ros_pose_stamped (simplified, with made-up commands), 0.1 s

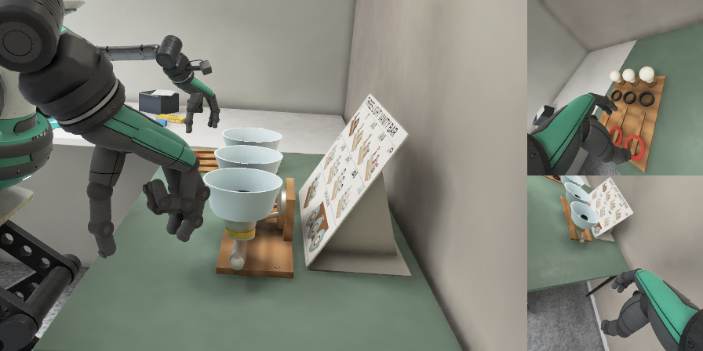R 424 -441 233, 1 -1 -100, 74 67 0, 62, tips 14 8 124, 23 85 125, 6 85 126, -10 40 66, -22 39 60. L 364 524 120, 0 2 -100, -57 -82 -1, 76, tips 15 -1 124, 23 -92 126, 6 -92 125, -10 -40 66, -22 -39 60. Base. Camera 534 -945 457, 0 95 -30, 100 2 6
right_pose: {position: {x: 0.4239, y: -0.4411, z: 0.2327}, orientation: {x: 0.405, y: 0.914, z: -0.003, w: 0.005}}
right_gripper: {position: 0.0617}
right_thumb: {thumb_x: 0.0144, thumb_y: 0.0084, thumb_z: 0.1244}
right_index: {index_x: 0.0234, index_y: 0.0848, index_z: 0.1254}
right_middle: {middle_x: 0.0060, middle_y: 0.0852, middle_z: 0.1258}
right_ring: {ring_x: -0.0101, ring_y: 0.0405, ring_z: 0.0658}
right_little: {little_x: -0.0216, little_y: 0.0391, little_z: 0.0597}
left_pose: {position: {x: 0.3637, y: 0.5239, z: 0.1200}, orientation: {x: -0.954, y: 0.299, z: 0.003, w: 0.008}}
left_gripper: {position: 0.0757}
left_thumb: {thumb_x: 0.0148, thumb_y: -0.0014, thumb_z: 0.1245}
left_index: {index_x: 0.0234, index_y: -0.0918, index_z: 0.1257}
left_middle: {middle_x: 0.0062, middle_y: -0.0923, middle_z: 0.1251}
left_ring: {ring_x: -0.0101, ring_y: -0.0401, ring_z: 0.0659}
left_little: {little_x: -0.0216, little_y: -0.0391, little_z: 0.0596}
base: {forward: 0.0000, left: 0.0000, turn_left: 0.000}

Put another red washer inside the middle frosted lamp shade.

right_pose: {position: {x: 0.4240, y: -0.4410, z: 0.2323}, orientation: {x: 0.405, y: 0.914, z: -0.004, w: 0.005}}
right_gripper: {position: 0.0618}
right_thumb: {thumb_x: 0.0145, thumb_y: 0.0085, thumb_z: 0.1244}
right_index: {index_x: 0.0234, index_y: 0.0850, index_z: 0.1253}
right_middle: {middle_x: 0.0060, middle_y: 0.0854, middle_z: 0.1258}
right_ring: {ring_x: -0.0102, ring_y: 0.0408, ring_z: 0.0652}
right_little: {little_x: -0.0206, little_y: 0.0394, little_z: 0.0599}
left_pose: {position: {x: 0.3388, y: 0.5674, z: 0.0964}, orientation: {x: -0.955, y: 0.296, z: 0.001, w: 0.005}}
left_gripper: {position: 0.0758}
left_thumb: {thumb_x: 0.0151, thumb_y: -0.0014, thumb_z: 0.1245}
left_index: {index_x: 0.0234, index_y: -0.0920, index_z: 0.1257}
left_middle: {middle_x: 0.0063, middle_y: -0.0928, middle_z: 0.1253}
left_ring: {ring_x: -0.0102, ring_y: -0.0403, ring_z: 0.0655}
left_little: {little_x: -0.0215, little_y: -0.0393, little_z: 0.0595}
base: {forward: -0.0001, left: -0.0002, turn_left: 0.000}
